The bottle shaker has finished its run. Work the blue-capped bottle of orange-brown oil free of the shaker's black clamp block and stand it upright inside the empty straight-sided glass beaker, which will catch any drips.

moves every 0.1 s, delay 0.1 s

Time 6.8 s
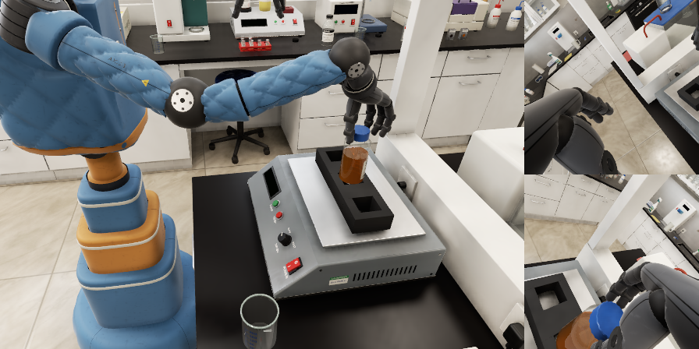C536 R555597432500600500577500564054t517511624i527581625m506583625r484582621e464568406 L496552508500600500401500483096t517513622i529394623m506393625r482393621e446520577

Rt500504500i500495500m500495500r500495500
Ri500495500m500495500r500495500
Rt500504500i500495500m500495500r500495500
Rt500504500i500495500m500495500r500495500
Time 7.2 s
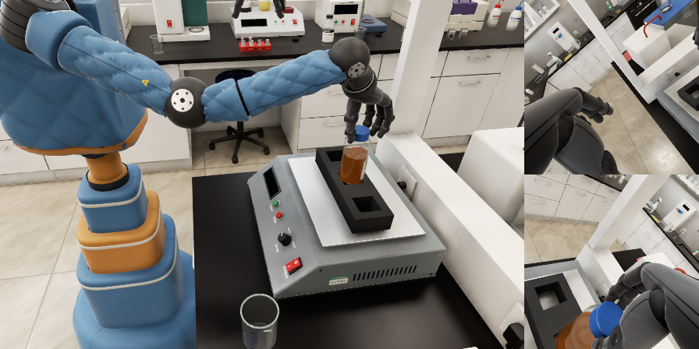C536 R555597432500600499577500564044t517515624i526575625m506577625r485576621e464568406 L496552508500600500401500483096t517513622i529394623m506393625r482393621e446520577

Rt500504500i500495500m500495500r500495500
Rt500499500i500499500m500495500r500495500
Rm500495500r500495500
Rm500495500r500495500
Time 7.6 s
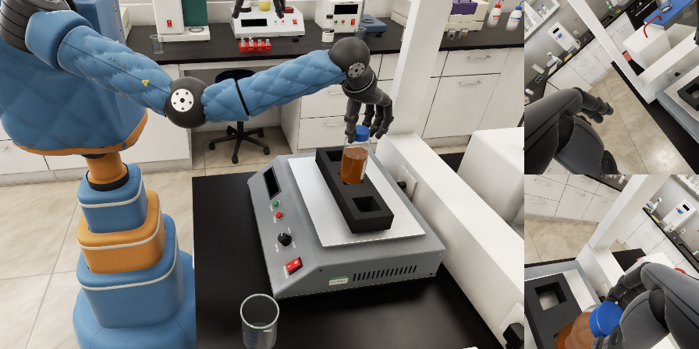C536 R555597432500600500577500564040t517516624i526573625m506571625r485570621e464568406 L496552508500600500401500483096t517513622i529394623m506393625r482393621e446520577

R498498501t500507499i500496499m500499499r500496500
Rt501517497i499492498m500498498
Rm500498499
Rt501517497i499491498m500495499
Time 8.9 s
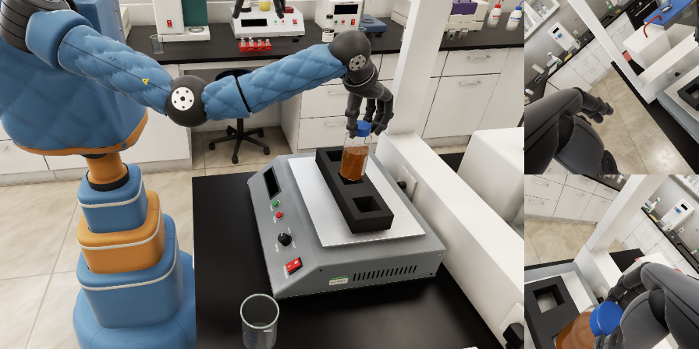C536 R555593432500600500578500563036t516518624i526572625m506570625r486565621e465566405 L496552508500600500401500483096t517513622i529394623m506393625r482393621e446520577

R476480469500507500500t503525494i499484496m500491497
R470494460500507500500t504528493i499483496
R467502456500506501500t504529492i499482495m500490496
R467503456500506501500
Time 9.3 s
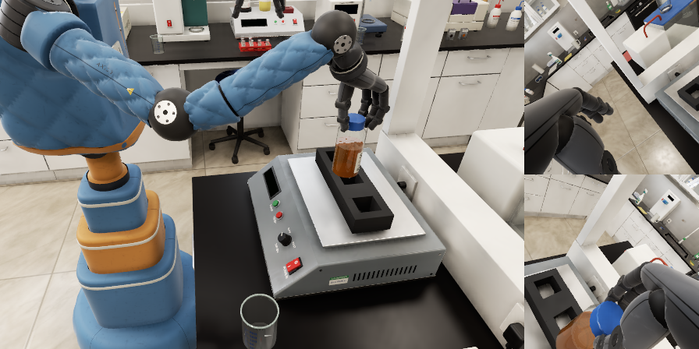C536 R546585419501600499584500554036t517519624i526572625m506570625r486565621e459570394 L496552508500600500401500483096t517513622i529394623m506393625r482393621e446520577

R468503457500507500500
R467503457500506500500
R467503457500506501500
R468503456500506501500e469505476
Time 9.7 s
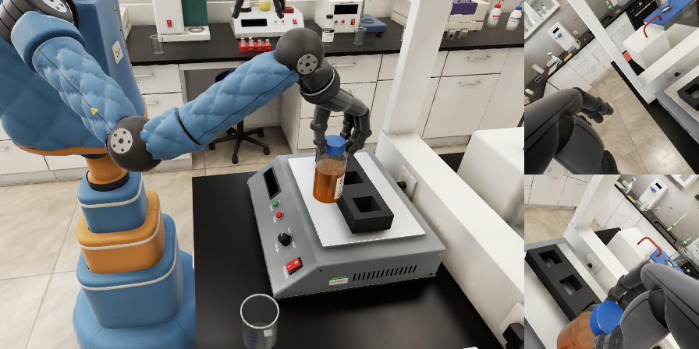C536 R532587399501600499589500546035t517519623i526572625m506570625r486565621e445575379 L496552508500600500401500483096t517513622i529394623m506393625r482393621e446520577

R468503456500507500500
R468503457500507500500
R468502457500506501500
R467503457500506501500
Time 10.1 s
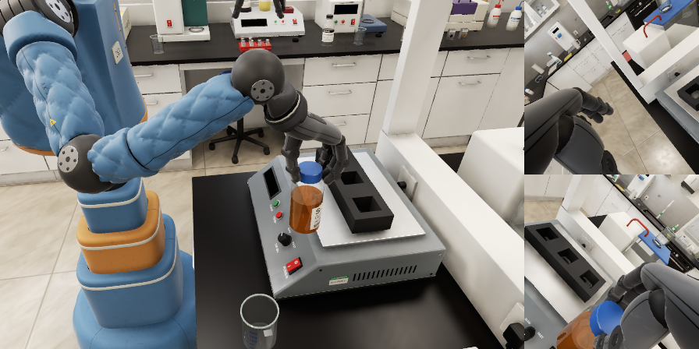C536 R519589379501600500593499537035t517519623i526572625m506570625r486565621e430577368 L496552508500600500401500483096t517513622i529394623m506393625r482393621e446520577

R467504457500506501500
R468506458500506501500e475507495
R473515464499506500500
R478526471499505500500
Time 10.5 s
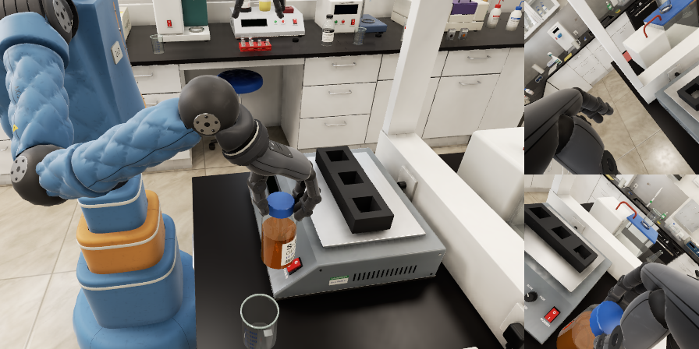C536 R506592360500600500596499528035t517519623i526572625m506570625r486565621e416578363 L496552508500600500401500483096t517513622i529394623m506393625r482393621e446520578

R485534482500503501500
R492535491
R496528498
R498518501
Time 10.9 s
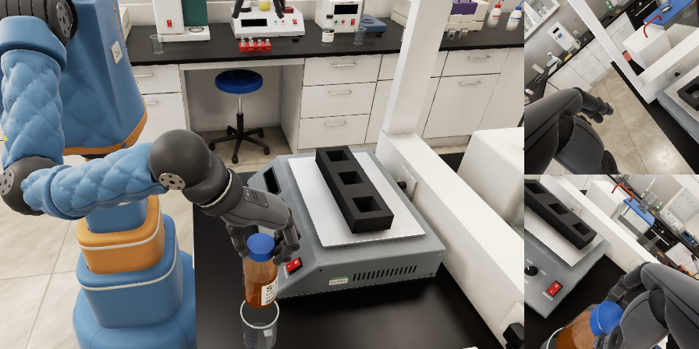C536 R499606351500600500597500523035t517519623i526572625m506570625r486565621e409585365 L496552508500600500401500483096t517513622i529394623m506393625r482393621e446520578

R499508501499500500500
hold
R498498501
hold
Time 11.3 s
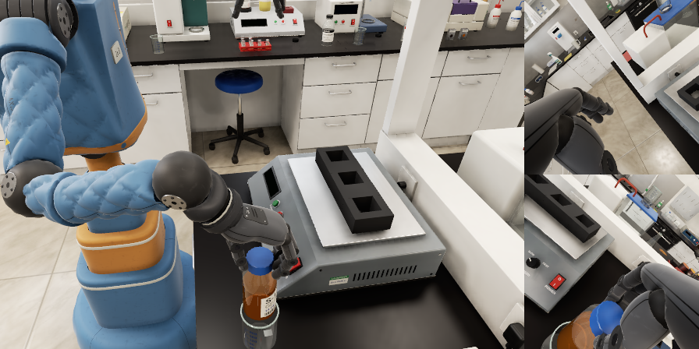C536 R499611350500600500597500523035t517519623i526572625m506570625r486565621e408587366 L496552508500600500401500483096t517513622i529394623m506393625r482393621e446520578

hold
R499499502
R500502502
R500503502
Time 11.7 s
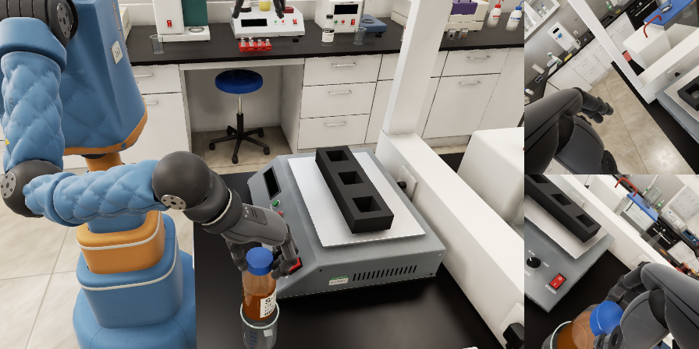C536 R499612351500600500597500523035t517519623i526572625m506570625r486565621e408587366 L496552508500600500401500483096t517513622i529394623m506393625r482393621e446520578

R499502502
R499502502
R499502502
R498502501
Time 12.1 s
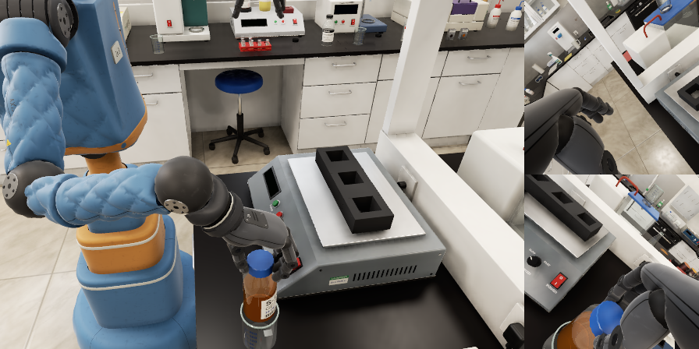C536 R500614351500600500597500523035t517519623i526572625m506570625r486565621e408588367 L496552508500600500401500483096t517513622i529394623m506393625r482393621e446520578

R498503501
R499503501
R499502501
hold
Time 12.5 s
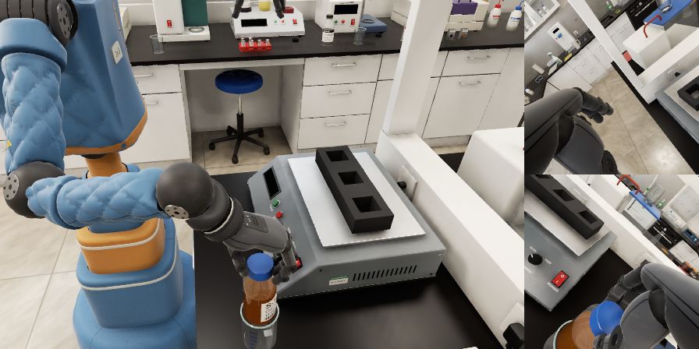C536 R499616351500600500597500523035t517519623i526572625m506570625r486565621e408589367 L496552508500600500401500483096t517513622i529394623m506393625r482393621e446520578

hold
R498498501
hold
R499499501
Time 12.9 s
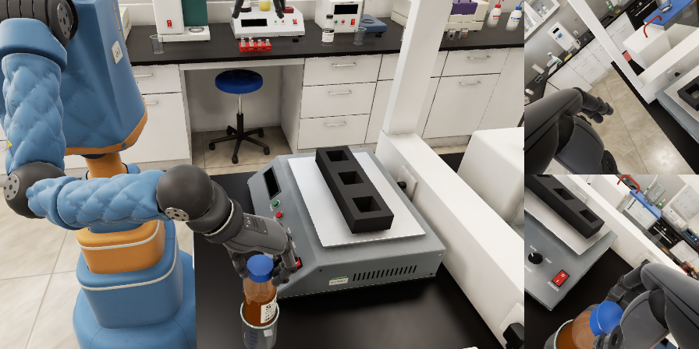C536 R499617351500600500597500523035t517519623i526572625m506570625r486565621e407589368 L496552508500600500401500483096t517513622i529394623m506393625r482393621e446520578

R499506501
R499515501
R499523501t505528492
R499525501
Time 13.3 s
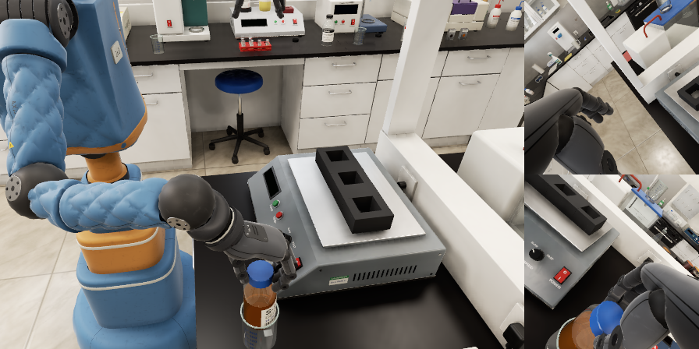C536 R500622351500600500597500523035t517519623i526572625m506570625r486565621e407590368 L496552508500600500401500483096t517513622i529394623m506393625r482393621e446520578

R498525501
R498522501
R499517501
R499512501
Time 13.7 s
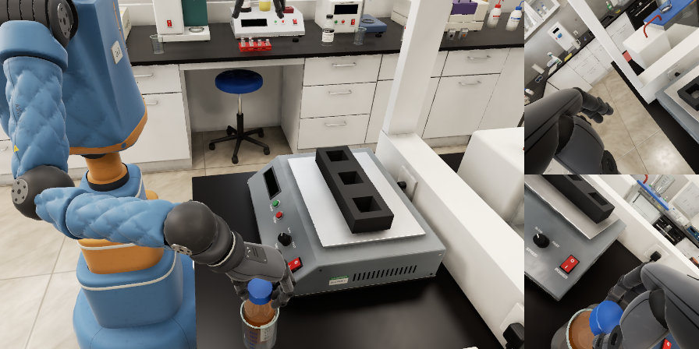C536 R499634351500600500597500523035t518519624i526572625m506569624r486565621e407593371 L496552508500600500401500483096t517513622i529394623m506393625r482393621e446520578

R499508501
R498505501
R499501501
R499499501
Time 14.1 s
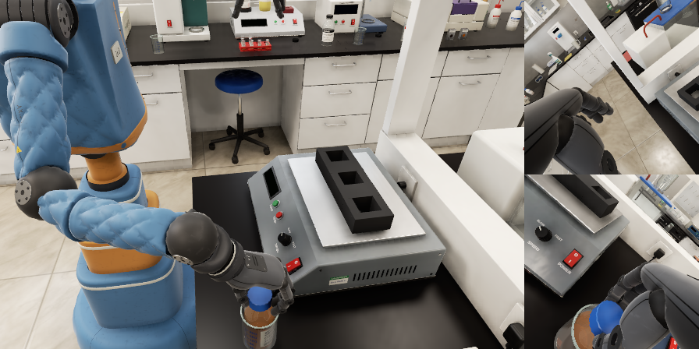C536 R499638351500600500597500523035t518519623i526572625m506569624r486565621e407595373 L496552508500600500401500483096t517513622i529394623m506393625r482393621e446520578

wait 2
R499499501t501515497i499490498m500495498
Rt500500501i500499500m500499500
Rt500499500i500501500m500501500r500501500
Rt501499500i500502500m500502500r500502500
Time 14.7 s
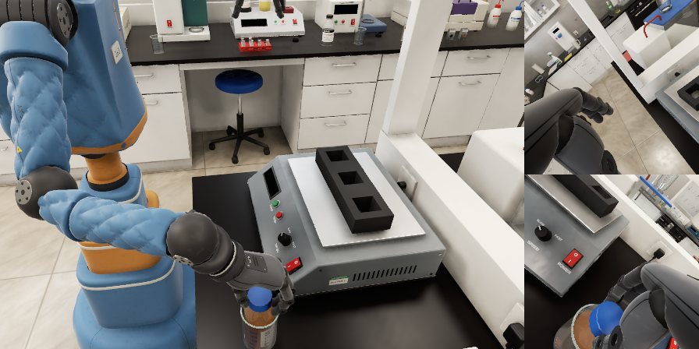C536 R500638351500600500597500523038t517517624i526572625m506570624r486565621e407595373 L496552508500600500401500483096t517513622i529394623m506393625r482393621e446520577

Rt501500499i500503500m500503500r500503500
Rt501499500i500503500m500503500r500504500
Rt500494500i501508500m500509500r499512500
Rt499488500i501512500m500514500r499515500
Rt499487500i501514500m500516500r498520500
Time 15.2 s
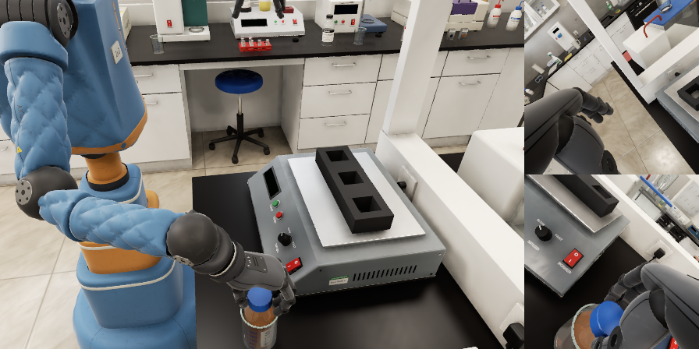C536 R500638351500600500597500523045t518514624i526577625m506575625r485570621e407595373 L496552508500600500401500483096t517513622i529394623m506393625r482393621e446520577

Rt499491500r499515500
Rt500496500m500506500
hold
R498493501
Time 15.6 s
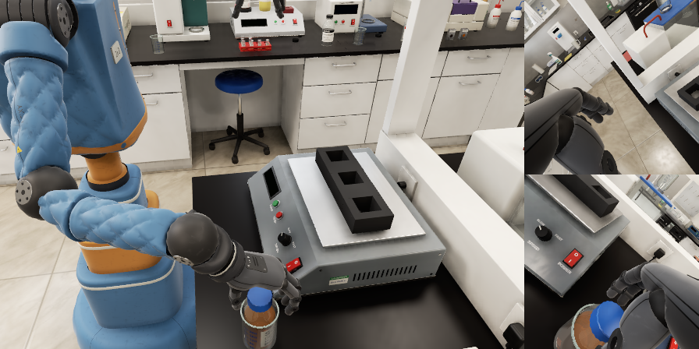C536 R500638351500600500597500523072t517502624i528590625m506590625r484591621e407595373 L496552508500600500401500483096t517513622i529394623m506393625r482393621e446520577

R498483501
R497472500
R495464500
R490461499
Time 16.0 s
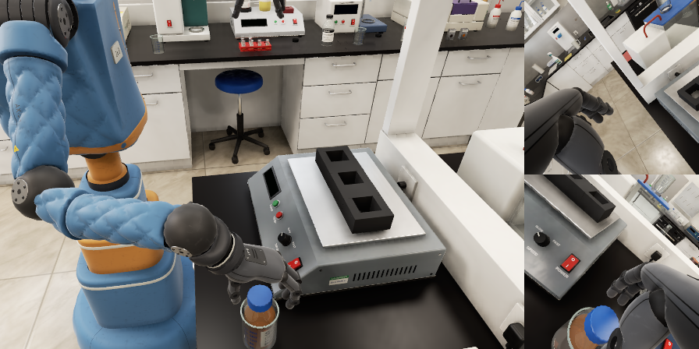C536 R499632351500600499597500523072t517502624i528591625m506591625r483591621e406593371 L496552508500600500401500483096t517513622i529394623m506393625r482393621e446520577

R485463497
R484470497
R487479498e496498497
R492487499
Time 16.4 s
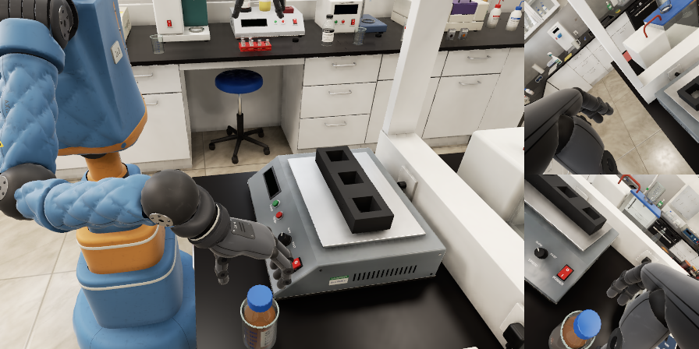C536 R494616350500600499597500523072t517502624i528591625m506591625r483591621e402590367 L496552508500600500401500483096t517513622i529394623m506393625r482393621e446520577

R496493500
hold
hold
hold
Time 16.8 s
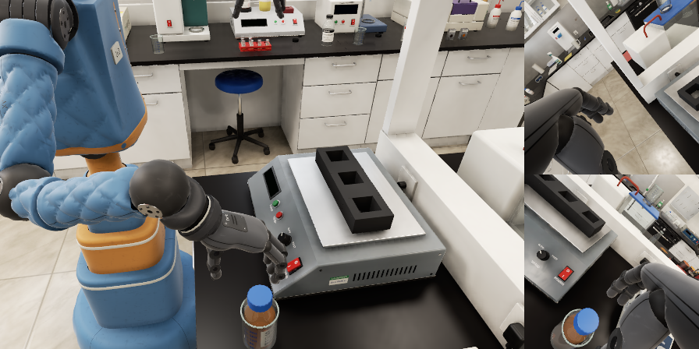C536 R492614349500600499597500523072t517502624i528591625m506591625r483591621e402590367 L496552508500600500401500483096t517513622i529394623m506393625r482393621e446520577

hold
hold
hold
hold
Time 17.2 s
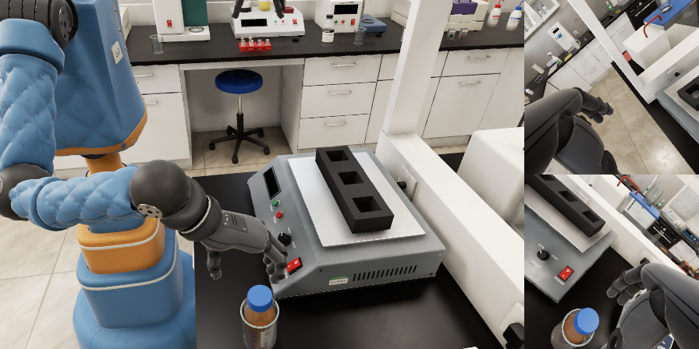C536 R492614349500600500597500523072t517502624i528591625m506591625r483591621e402590367 L496552508500600500401500483096t517513622i529394623m506393625r482393621e446520577

hold
hold
hold
hold
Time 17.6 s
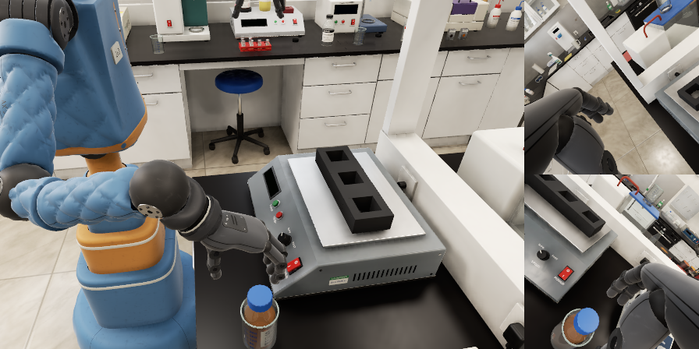C536 R492614349500600500597500523072t517502624i528591625m506591625r483591621e402590367 L496552508500600500401500483096t517513622i529394623m506393625r482393621e446520577

done
